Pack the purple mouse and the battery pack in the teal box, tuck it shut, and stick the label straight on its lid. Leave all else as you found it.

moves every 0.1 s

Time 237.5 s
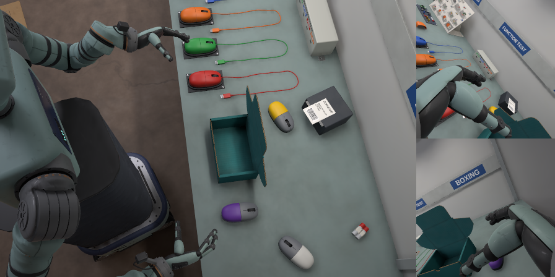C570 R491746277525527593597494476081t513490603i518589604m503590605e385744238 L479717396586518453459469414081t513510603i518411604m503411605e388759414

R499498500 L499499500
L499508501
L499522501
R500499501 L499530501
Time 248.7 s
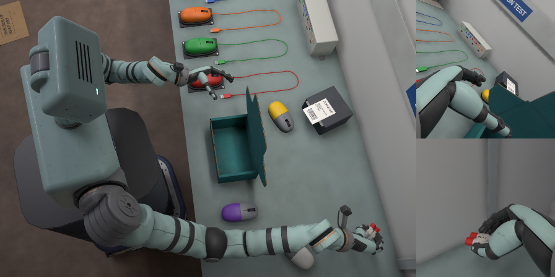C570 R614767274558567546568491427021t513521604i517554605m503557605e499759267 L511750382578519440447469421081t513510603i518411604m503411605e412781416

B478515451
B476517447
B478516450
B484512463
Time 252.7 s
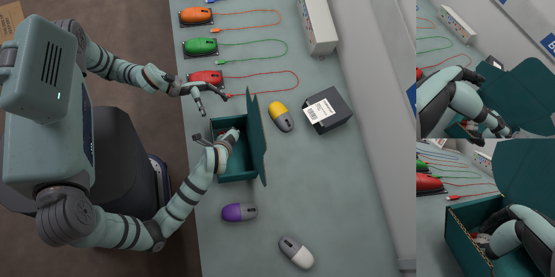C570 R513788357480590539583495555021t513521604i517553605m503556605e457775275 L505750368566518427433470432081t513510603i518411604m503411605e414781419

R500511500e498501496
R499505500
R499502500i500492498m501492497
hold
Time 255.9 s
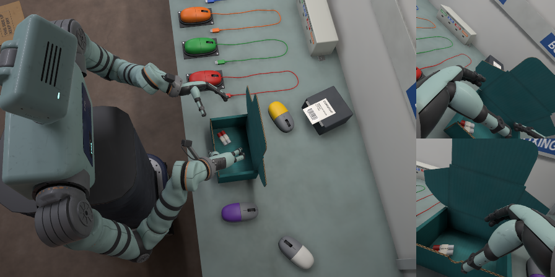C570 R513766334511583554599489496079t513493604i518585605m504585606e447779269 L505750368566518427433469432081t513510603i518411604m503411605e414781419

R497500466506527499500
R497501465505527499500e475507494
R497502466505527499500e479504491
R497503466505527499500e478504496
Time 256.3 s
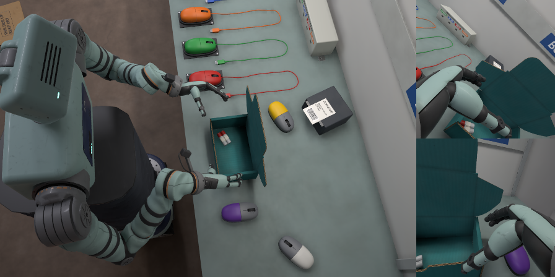C570 R512767319534578552590490457080t513493604i518585605m504585606e435782267 L505750368566518427433469432081t513510603i518411604m503411605e414781419

R497503467505527499500e481503497
R497504468505527498500e484503497
R497506468506526498500e486502497
R498509467506526499500e484503502
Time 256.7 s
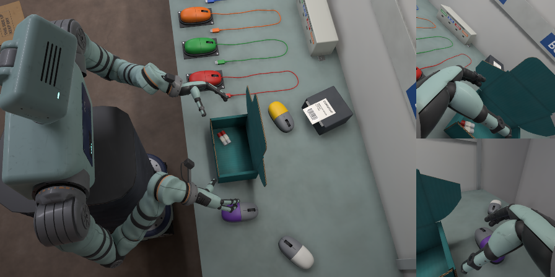C570 R512769304554573542566494425080t513493604i518585605m504585606e427784265 L505750368566518427433469432081t513510603i518411604m503411605e414781419

R498513467505527499500e486502503
R497519468505527499500e486501500
R498523470505525499500e485501503
R498515482503516499500e490501505
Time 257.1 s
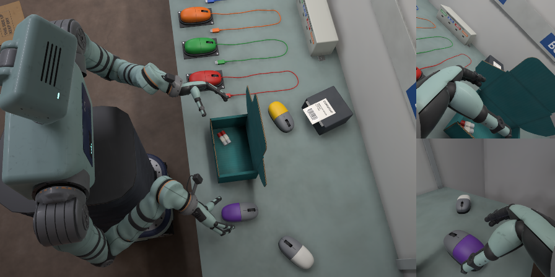C570 R512778291568569524534500406080t513493604i518585605m504585606e420784266 L505750368566518427433469432081t513510603i518411604m503411605e414781419

R499504494
hold
R499499500
R501501501
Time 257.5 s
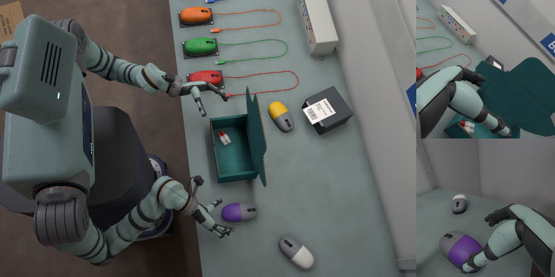C570 R512779290568569523532500405080t513493604i518585605m504585606e419784266 L505750368566518427433469432081t513510603i518411604m503411605e414781419

R511509504
R520518508
R521520508
R518516506500500501500e515498499
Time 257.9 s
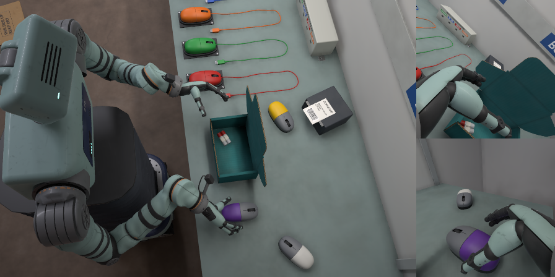C570 R520786293568569523532500405080t513493604i518585605m504585606e424784267 L505750368566518427433469432081t513510603i518411604m503411605e414781419

R514513505e514498499
R511511504
R506505502
hold
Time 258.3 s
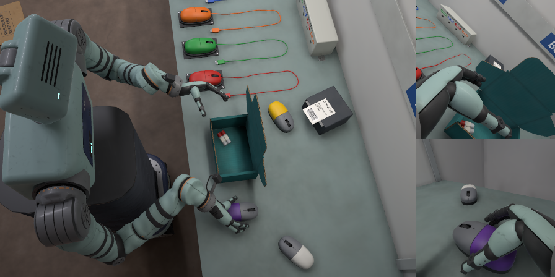C570 R524791294568570523532500405080t513493604i518585605m504585606e429784267 L505750368566518427433469432081t513510603i518411604m503411605e414781419

R499499500
hold
Rt500503500i500497500m500498500
Rt500505500i500495500m500496500
Rt500505500i500495500m500496500
Rt500504500i500496500m500496500
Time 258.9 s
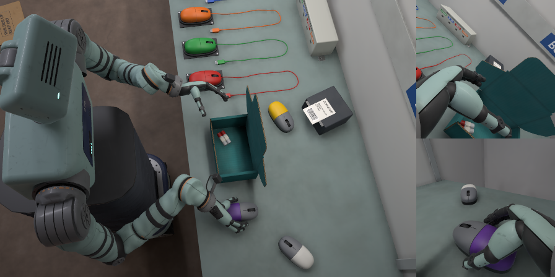C570 R524791294568570523532500405070t513498605i518580605m504581606e429784267 L505750368566518427433469432081t513510603i518411604m503411605e414781419

Rt500505500i500496500m500496500
Rt500505500i500496500m500495500
Rt500505500i500496500m500495500
Rt500505500i500496500m500495500
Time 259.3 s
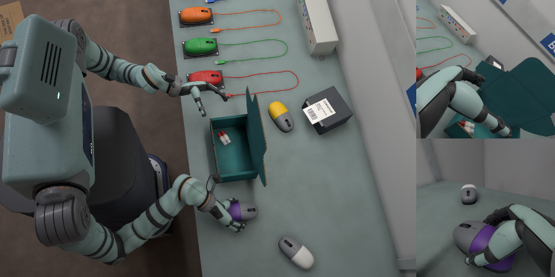C570 R524791294568570523532500405059t513504605i518575605m504576605e429784267 L505750368566518427433469432081t513510603i518411604m503411605e414781419

Rt500504500i500496500m500495500
Rt500504500i500496500m500495500
Rt500499500i501500500m500495500
Rt500501500m500500499
Rt500507500i500496500m500499499
Rt501515499i499492499m500497499
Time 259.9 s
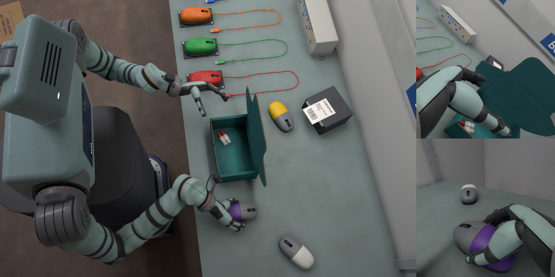C570 R524791294568570523532500405054t513506605i518572605m504572605e428784267 L505750368566518427433469432081t513510603i518411604m503411605e414781419

R499496500t501518498i499489499m500494499
R499487500
R498477499t501517498i500488499m500492499
R497469499500500499500e507500509
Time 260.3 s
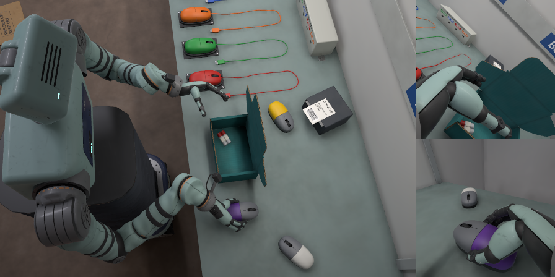C570 R524786294568570523532500405051t513508604i518571605m504571605e429784269 L505750368566518427433469432081t513510603i518411604m503411605e414781419

R497462500e510500512
R497456499e514499519
R497454499e517498524
R497470500e512498516
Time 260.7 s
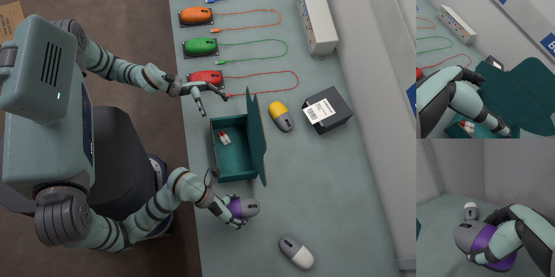C570 R523768294568569523532500405051t513508604i518571605m504571605e435784276 L505750368566518427433469432081t513510603i518411604m503411605e414781419

R498489500
hold
hold
R500498520498489502500e508498494
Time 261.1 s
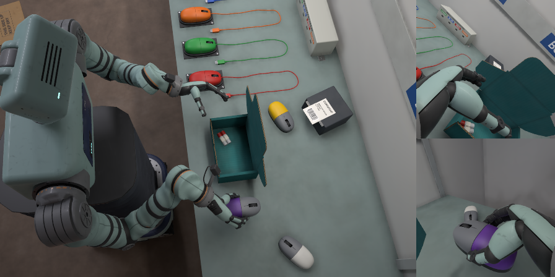C570 R523765294568569523532500405051t513508604i518571605m504571605e436783278 L505750368566518427433469432081t513510603i518411604m503411605e414781419

R500497541496478504500e518495488
R499497549496474505500e526491484
R499498549495473506500e529489486
R499498548495473505500e527490496
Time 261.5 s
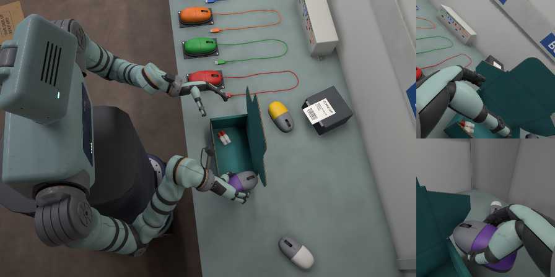C570 R523765314552576539563497423051t513508604i518571605m504571605e446780272 L505750368566518427433469432081t513510603i518411604m503411605e414781419

R499498548496473505500e524490503
R499498549496473506500e525489507
R499501548496474505500e525487506
R499517536497480504500e516492496
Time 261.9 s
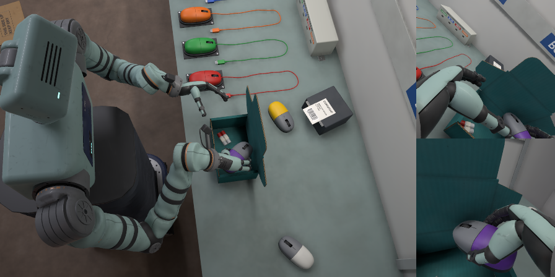C570 R522766335528582549588499453051t513508604i518571605m504571605e456775275 L505750368566518427433469432081t513510603i518411604m503411605e414781419

R499533523498487502500e505496486
R499541510500493501500e497500482
R498541502e493502483
R499533500e494502487
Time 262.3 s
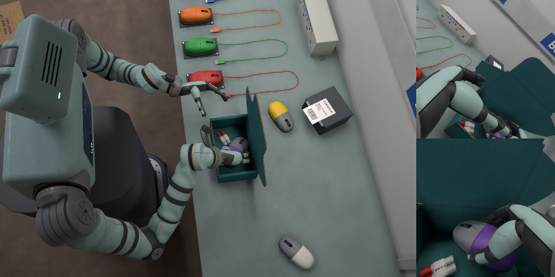C570 R522783342520584551593500464051t513508604i518571605m504571605e456775268 L505750368566518427433469432081t513510603i518411604m503411605e414781419

R499524499e496500492
R499512499
hold
hold
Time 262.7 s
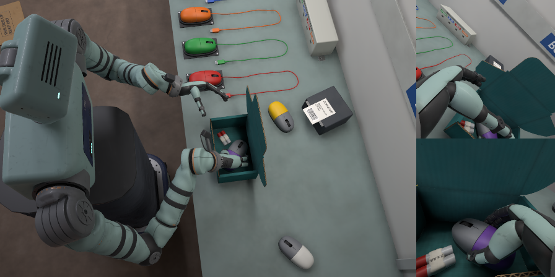C570 R522789341520583551593500464051t513508604i518571605m504571605e454775266 L505750368566518427433469432081t513510603i518411604m503411605e414781419

hold
R499498500t500509500i500494500m500497500
R499497500t499500500i500499500m500499500
R499497500t500499500i500501500m500501500
R499495500t500499500i500502500m500502500
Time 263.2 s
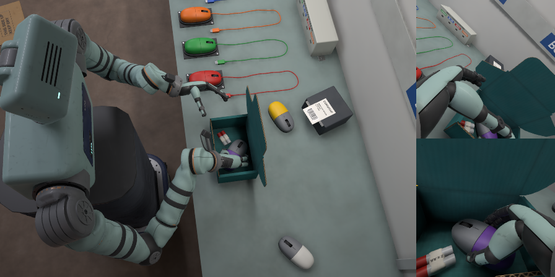C570 R522789342520584551593500464054t512506604i518572605m504571605e454775266 L505750368566518427433469432081t513510603i518411604m503411605e414781419

R499485500t501499500i500503500m500503500
R499473500t500498500i500503500m500503500
R499464500t500495500i500505500m500505500e509497512
R499458501t500496500e512495516
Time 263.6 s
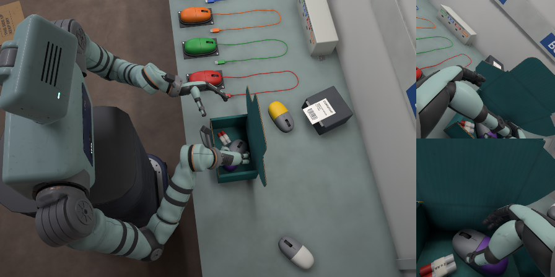C570 R522779342520584551593500464059t513504604i518576605m503575605e456775269 L505750368566518427433469432081t513510603i518411604m503411605e414781419

R500457500e512495520
R500459500e511495522
R499474500e507496514
hold
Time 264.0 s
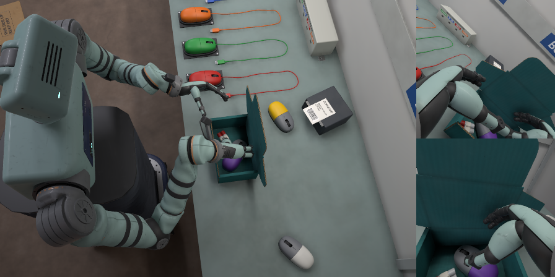C570 R522764342519584551593500464064t513501604i518578605m503578605e460773277 L505750368566518427433469432081t513510603i518411604m503411605e414781419

Ri499500500
hold
Rt500503500i500496500m500497500 Lt500498501i500502501m500503500
Rt500509500i500490500m500492500 Lt500492501i500508501m500508500
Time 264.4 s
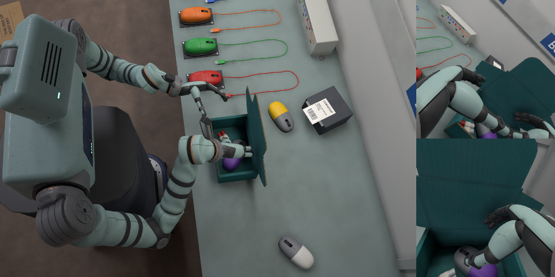C570 R522763342520584551593500464061t513503604i518576605m503576605e460773277 L505750368566518427433469432081t513509604i518412605m503412605e414781419

Rt500512500i500487500m500488500 Lt500489501i500511501m500512500
Rt500512500i500487500m500488500 Lt500487500i500512500m500512500
Rt500511500i500488500m500488500 Lt500489500i500511500m500512500
Rt500510500i500495500m500495500 Lt500488500i500511500m500512500
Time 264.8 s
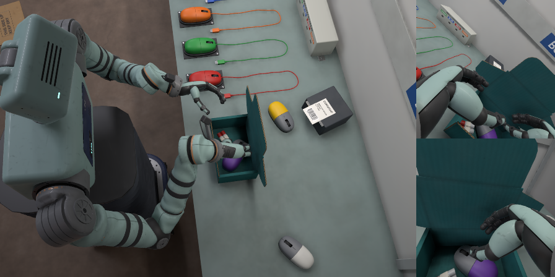C570 R522763342520584551593500464032t513516605i518560605m504561605e460773277 L505750368566518427433469432054t513494605i518428606m503427605e414781419

Rt500503500i500496500m500495500 Lt500486500i500511500m500512500
Rt500503500i500498500m500496500 Lt500487500i500511500m500512500
Rm500498500 Lt500496500i500505500m500505500
Rt500508498i500494499m500497499 Lt500492498i500507499m500503499
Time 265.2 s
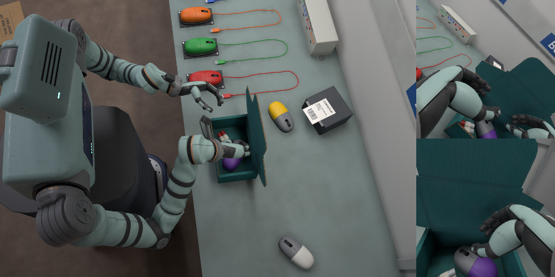C570 R522763342520584551593500464025t513520605i518557605m504558605e460773277 L505750368566518427433469432031t513482605i518439606m504439605e414781419

Rt500502500i500499500m500499500 Lt500499500i500503500m500502500
Lt500497500i500503500m500504500
Lt501491498i500507498m500504499
Rt500499500 Lt500499500i500501500m500502500
